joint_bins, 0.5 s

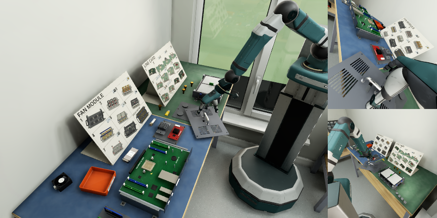R joints 36 51 104 -11 -2, 543 -333 69, -1 -1 -100, 82 -57 0, 69, tips 15 -10 124, 16 104 124, 6 43 79. Torso joints 805. Base. Camera 1393 148 832, -57 -54 -62, -69 72 0

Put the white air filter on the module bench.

132 119 134 131 127 128 128 142 129 128 116 129 128 128 126 128 128 128 128
